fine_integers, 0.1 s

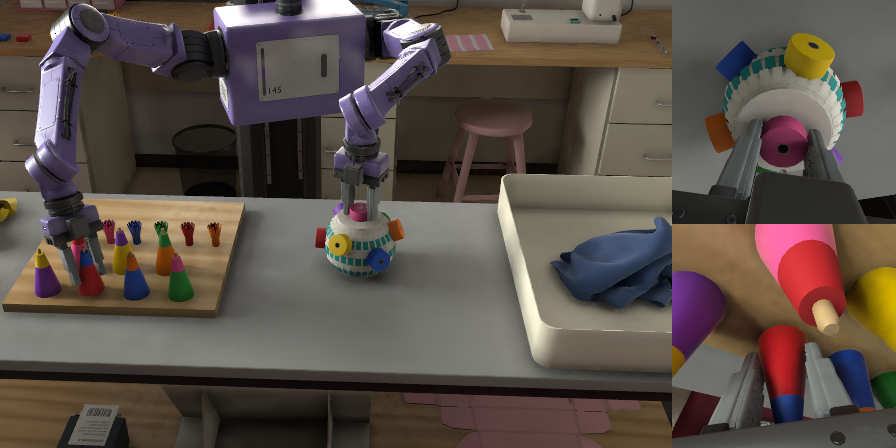R 560 -528 61, 32 13 -94, -39 92 0, 39. L 601 -2 133, 0 0 -100, -68 -73 0, 40. Base. Camera 1866 -440 940, -81 25 -53, 29 96 0
56043,-52763,6096,-5537,27377,937,3890,60127,-199,13261,-29187,11556,11,4014,0,0,0

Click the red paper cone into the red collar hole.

55959,-52470,10380,-5526,27402,1018,3700,60039,-199,13244,-28384,13391,10,3227,-3,1,-2
